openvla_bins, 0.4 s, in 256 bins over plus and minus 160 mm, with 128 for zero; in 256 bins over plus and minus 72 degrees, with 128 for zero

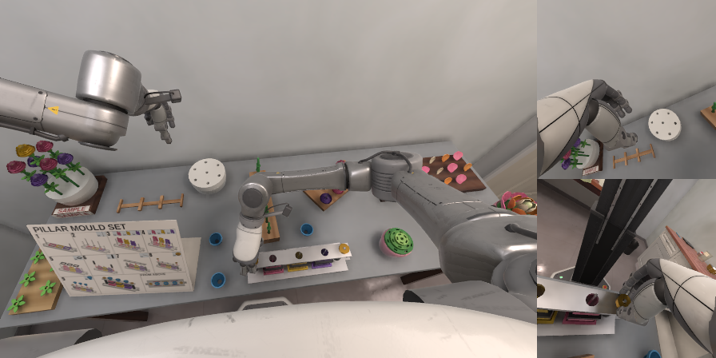R -45 239 650, 0 57 82, -28 79 -54, 21, tips 15 31 134, 26 69 136, 6 68 135, -11 47 60. L -265 -127 576, 0 56 83, 28 79 -54, 40, tips 14 -23 134, 25 -79 136, 6 -79 135, -11 -43 71. Base. Head -6 55. Camera 785, 0 -57 -82

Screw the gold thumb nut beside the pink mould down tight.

128 128 128 128 151 161 15 128 128 128 128 128 128 128 128 128 128 128 128 129 128 128 128 128 128 98 128 128 128 128 128 128 128 128 128 128 128 128 128 128 128 128 128
